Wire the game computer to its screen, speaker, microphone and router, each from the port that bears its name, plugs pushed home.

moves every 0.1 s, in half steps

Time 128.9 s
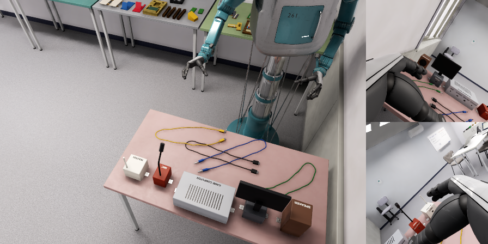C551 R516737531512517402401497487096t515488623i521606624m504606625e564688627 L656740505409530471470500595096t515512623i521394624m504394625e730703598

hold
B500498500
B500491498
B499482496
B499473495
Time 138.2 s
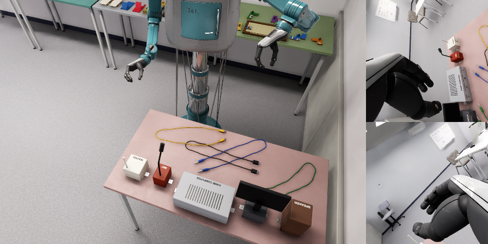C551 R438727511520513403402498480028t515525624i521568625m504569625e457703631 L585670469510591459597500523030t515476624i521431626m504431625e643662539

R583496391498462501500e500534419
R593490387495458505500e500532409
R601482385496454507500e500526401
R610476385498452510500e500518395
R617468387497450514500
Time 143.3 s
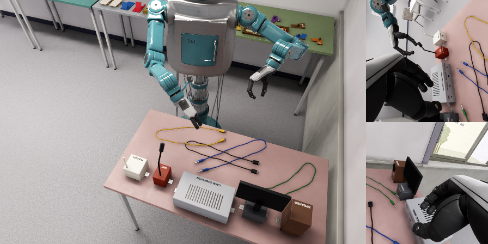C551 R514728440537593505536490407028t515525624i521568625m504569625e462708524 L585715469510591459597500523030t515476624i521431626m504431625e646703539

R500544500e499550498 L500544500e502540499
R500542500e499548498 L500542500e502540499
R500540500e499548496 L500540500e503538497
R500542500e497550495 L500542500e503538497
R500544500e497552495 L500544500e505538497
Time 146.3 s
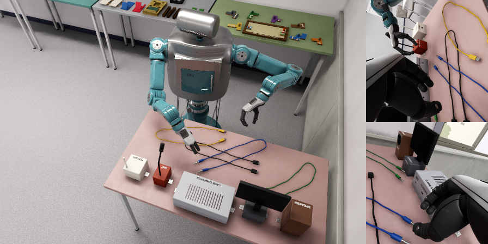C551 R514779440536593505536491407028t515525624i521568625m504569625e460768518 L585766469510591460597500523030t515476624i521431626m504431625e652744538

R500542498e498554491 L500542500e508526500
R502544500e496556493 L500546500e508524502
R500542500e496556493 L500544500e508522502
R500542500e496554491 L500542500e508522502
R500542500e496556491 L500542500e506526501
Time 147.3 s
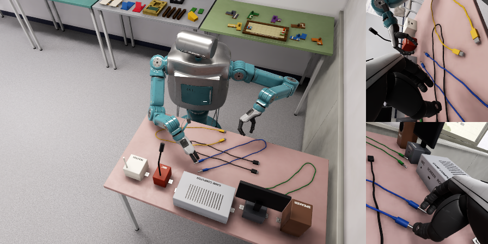C551 R514798440537593504536490407028t515525624i521568625m504569625e458796513 L585785469510591459597500523030t515476624i521431626m504431625e653765537

hold
hold
hold
R500504498
R504504499500500502500
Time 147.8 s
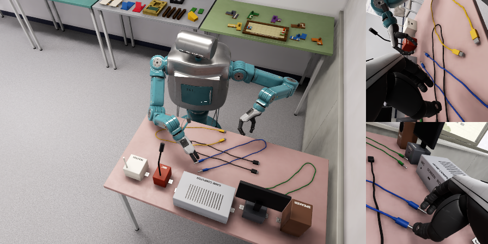C551 R514798440536593504536490407028t515525624i521568625m504569625e458796513 L585785469510591459597500523030t515476624i521431626m504431625e653766537

R512508501498500510500e495490495
R522514503497498520500e491480487
R530524505496496530500e494472482
R536530505495496534500e505472481
R536534505493496535500e517474484
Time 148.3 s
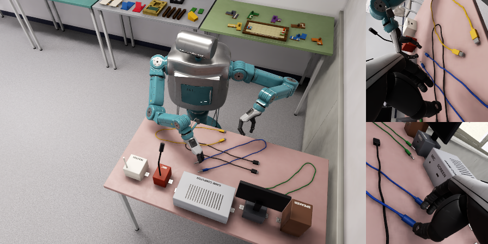C551 R520803441514599501540495408028t515525624i521568625m504569625e458791509 L585785469510591459597500523030t515476624i521431626m504431625e653766537

R532534504494496533500e520476485
R522532503495496530500e512476486
R514532502497498522500e503478488
R506528501e495486495
R502524500500500502500e492498500
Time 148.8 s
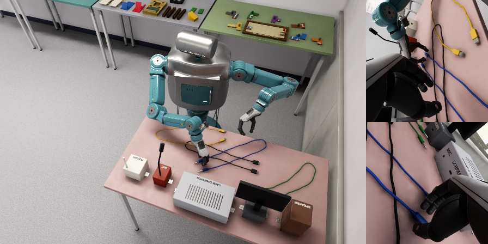C551 R523811442495600498542500409028t515525624i521568625m504569625e460785506 L585785469510591459597500523030t515476624i521431626m504431625e653766537

R500522500e495506503
R500520500
hold
R498512501
Rt500502500i500499500
Rt501506499i500496499m500498499
Rt501511498i500493499m500497499
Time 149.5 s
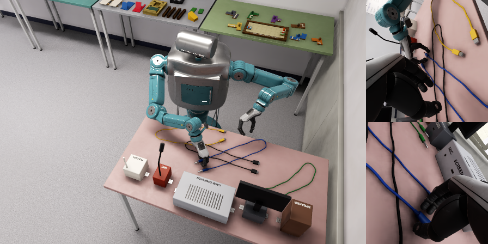C551 R524813442495600497542499409027t515526624i521567625m504568625e459786506 L585785469510591459597500523030t515476624i521431626m504431625e653766537

R498506501t501513497i500492498m500496499
R499502504i500493499
R499504504t501507499i500495499m500497500
R500506502i500495499m500497500
Rt501505499i500494499m500497500
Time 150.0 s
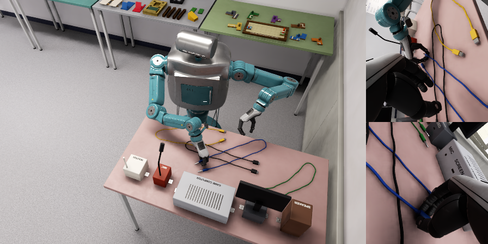C551 R524813442495600497542499409010t516537622i521561624m504563624e459786507 L585785469510591459597500523030t515476624i521431626m504431625e653766537

Rt501506498m500497499
Rt501507498i500493499m500497500
Ri500493498
R498504501t501508498m500497500
R498492501i499492498m500497499
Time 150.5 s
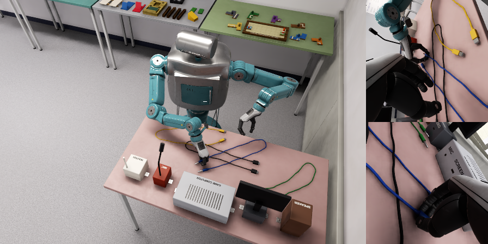C551 R524813442495600497542499409009t516537623i521560624m504562625e459786507 L585785469510591459597500523030t515476624i521431626m504431625e653766537

R495474503501496502500t501509497
R486450505500488500500m500497499
R473438510500478500500t501510497m500497499
R451436514500468500500
R431440522500462500500
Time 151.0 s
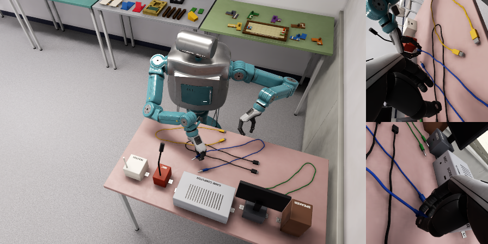C551 R518801444495600497555500417009t516537623i520560625m504561624e453782505 L585785469510591459597500523030t515476624i521431626m504431625e653766537

R414454521500462500500i500491497m500497499
R407470518502460500500
R401486510502460500500
R401494500502460500500
R414502488502460500500
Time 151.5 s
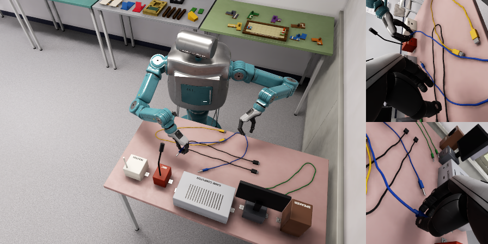C551 R493794447496600495581500442008t516537623i521559625m504561625e434780509 L585785469510591459597500523030t515476624i521431626m504431625e653766537

R435504479500462500500
R456506477500468500500
R474504479500476500500
R488502489500486500500
hold
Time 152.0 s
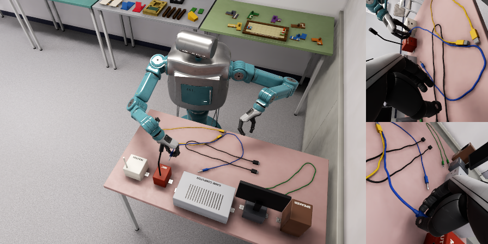C551 R482795443498600495593500464008t516537623i521559625m504561624e432776509 L585785469510591459597500523030t515476624i521431626m504431625e653766537

R498500500500500502500
R500500500
R500504498
R495518495500502500500
R492532490502504500500
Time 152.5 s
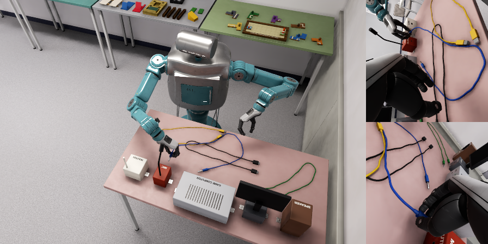C551 R482796442498600494593500464008t516537623i521559625m504561625e432777509 L585785469510591459597500523030t515476624i521431626m504431625e653766537

R489542485502506499500
R488542481
R488530481500504498500
R492516483500504500500
R495506488
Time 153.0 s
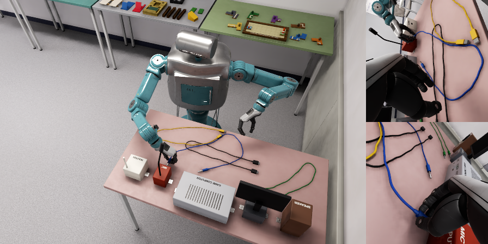C551 R479805438498600496592500460008t516537623i521559625m504561625e433779509 L585785469510591459597500523030t515476624i521431626m504431625e653766537

R497502489
R497500489
R495500488
R493498488
R493500486
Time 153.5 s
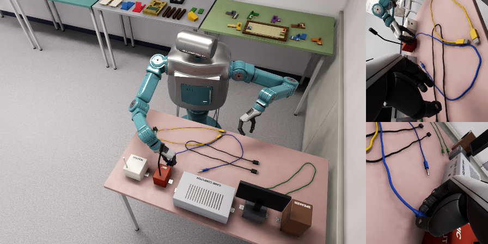C551 R478805435498600496592500460008t516537623i521559625m504560624e435777508 L585785469510591459597500523030t515476624i521431626m504431625e653766537

R494500484
R494500484
R493500488t499511496m500498500
R496502493
hold
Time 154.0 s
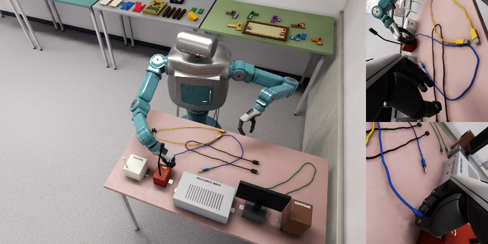C551 R477805432498600496592500460008t517537623i521559625m504560625e437775506 L585785469510591459597500523030t515476624i521431626m504431625e653766537

hold
R499502498t499508498i499494498
R500502500t500502500i500498500m500499500
R500504502496496501500t500499500i500501500m500501500
R501506502493492502500
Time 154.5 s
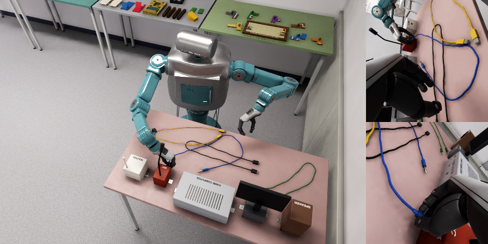C551 R477805432498600495592500461010t517535624i521560625m504560625e436776507 L585785469510591459597500523030t515476624i521431626m504431625e653766537

R501506504491490504500
R501506504491490504500
R501506504495492503500
Rt500502500i500499500
hold
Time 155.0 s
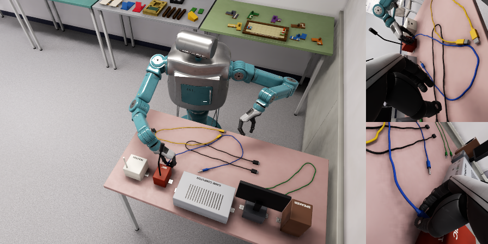C551 R477806433496599489595500468011t517535624i521561625m504561625e435777508 L585785469510591459597500523030t515476624i521431626m504431625e653766537

Rt498497501i500501500m500498500
Rm500496500
Rm500495500
Rt500506498i500496499m500499499
Rt502521493i499486496m501495497
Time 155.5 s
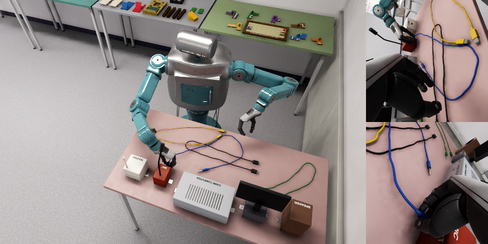C551 R478806433496599489595500468010t515534624i521560625m504559625e435777508 L585785469510591459597500523030t515476624i521431626m504431625e653766537

Rt504533485i499478491m501490495
R500498498500500502500t504534482i499477489m501487493
R500496494504496516500t504534483m500487494
R499496489509492523500
R493494488502492507500i500477489
